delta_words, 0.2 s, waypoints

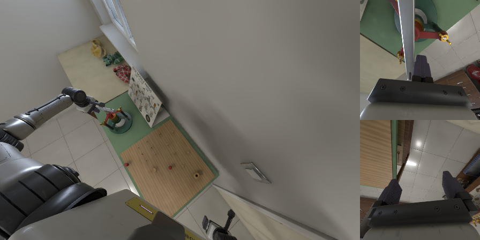R 172 758 -270, 0 100 0, 89 0 -46, 94. L -547 701 350, 0 100 -1, -30 -1 -95, 0. Base. Head 27 68. Camera 960, 0 93 37, 100 0 0

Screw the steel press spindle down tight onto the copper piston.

R away 1 L left 1 up 27 near 9 tipaway 0 B500500500
